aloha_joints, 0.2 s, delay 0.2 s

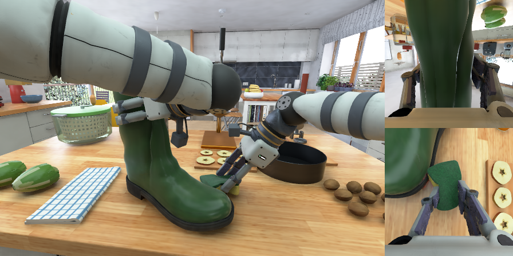R joints 140 13 55 53 -27 -63 109, 583 -20 935, 15 53 -83, 98 3 20, 35. L joints 162 2 50 80 -104 -100 110, 556 193 1113, 57 78 -25, -81 59 -2, 83. Torso joints 380. Camera 156 12 1187, 96 13 -26, 14 -99 0
[2.824, 0.042, 0.878, 1.405, -1.819, -1.745, 1.916, 0.69, 2.441, 0.222, 0.967, 0.932, -0.473, -1.096, 1.905, 0.29, 0.380]

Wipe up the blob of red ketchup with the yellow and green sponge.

[2.824, 0.041, 0.876, 1.413, -1.813, -1.748, 1.905, 0.61, 2.348, 0.233, 1.065, 0.723, -0.393, -1.203, 1.708, 0.27, 0.379]
